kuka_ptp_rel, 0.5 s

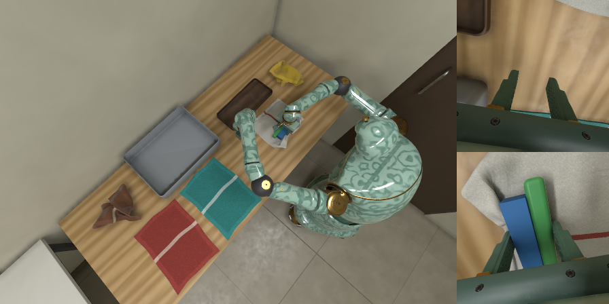R joints 121 4 -90 84 -119 112 -50, 551 42 29, 0 -1 -100, 100 7 0, 53. L joints 131 37 -95 75 -122 124 -95, 655 258 102, -1 2 -100, -100 -1 1, 41. Torso joints 89. Base. Camera 377 616 1180, 25 -22 -94, -71 -70 -2

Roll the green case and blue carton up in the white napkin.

R: PTP_REL {A1 0.86, A2 -1.22, A3 -0.75, A4 -5.36, A5 0.84, A6 0.07, A7 -3.67}
R: GRIP(51.1)
